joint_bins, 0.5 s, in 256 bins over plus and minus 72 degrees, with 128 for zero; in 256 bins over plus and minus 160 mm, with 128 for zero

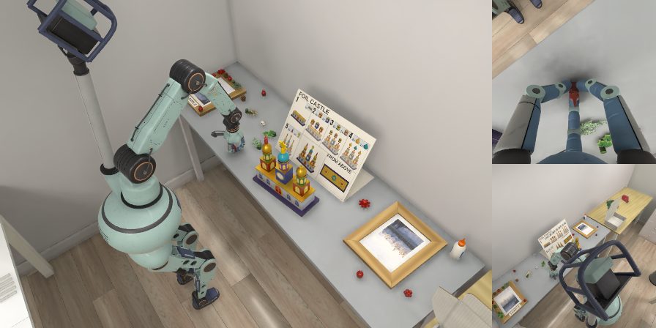R joints -10 42 107 11 23 -28, 444 108 16, -1 10 -100, 89 46 4, 10, tips 0 -13 146, 11 6 146, -11 7 146. Torso joints 272. Base. Camera -157 -1135 1474, 30 58 -75, 82 -56 -10

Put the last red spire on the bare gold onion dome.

133 112 140 128 132 126 0 128 128 128 128 128 128 128 128 128 128 128 128 128
